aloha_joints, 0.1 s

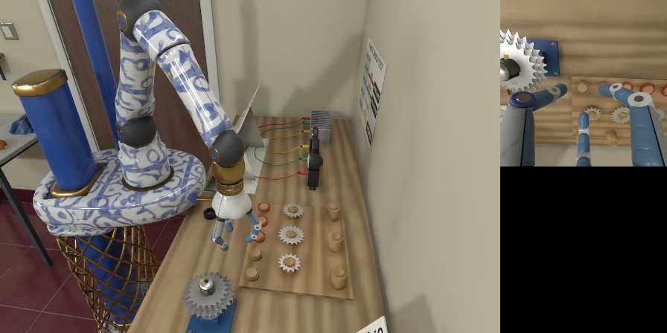R joints 43 21 1 120 -1 39 -96, 342 -262 968, 0 -1 -100, 60 80 0, 55, tips 0 -37 146, 30 17 146, -30 18 146. Torso joints 586. Base. Camera 403 -838 1553, -2 84 -55, 100 0 -3
[0.754, 0.359, 0.010, 2.103, -0.011, 0.675, -1.668, 0.39, 0.000, -0.037, 0.146, 0.030, 0.017, 0.146, -0.030, 0.018, 0.146, 0.586, 0.000, 0.000, 0.000]

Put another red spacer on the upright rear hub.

[0.650, 0.382, 0.028, 2.154, -0.011, 0.604, -1.530, 0.32, 0.000, -0.032, 0.145, 0.024, 0.014, 0.145, -0.024, 0.014, 0.145, 0.586, 0.000, 0.000, 0.000]
